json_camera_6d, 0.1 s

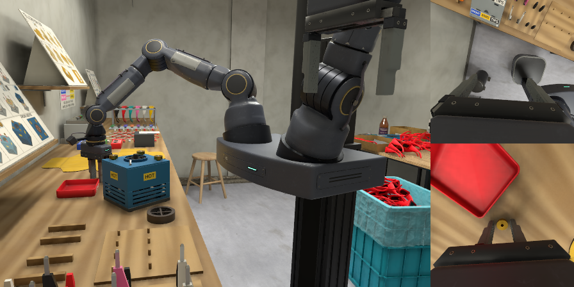R -415 121 1133, -1 99 17, -85 -10 52, 35. L 171 -78 429, -2 98 17, -47 -16 87, 110. Base. Camera 337, 2 -98 -17
{"right": {"position": [-0.415, 0.121, 1.133], "rotation": [-0.532, 0.138, -0.835, -0.846, -0.104, 0.523], "gripper": 0.035}, "left": {"position": [0.171, -0.078, 0.429], "rotation": [-0.884, 0.067, -0.463, -0.467, -0.160, 0.870], "gripper": 0.110}, "base": [0.000, 0.000, 0.000]}

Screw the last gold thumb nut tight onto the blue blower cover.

{"right": {"position": [-0.415, 0.121, 1.134], "rotation": [-0.532, 0.132, -0.836, -0.846, -0.108, 0.522], "gripper": 0.010}, "left": {"position": [0.171, -0.078, 0.429], "rotation": [-0.884, 0.066, -0.463, -0.467, -0.160, 0.870], "gripper": 0.110}, "base": [0.000, 0.000, 0.000]}
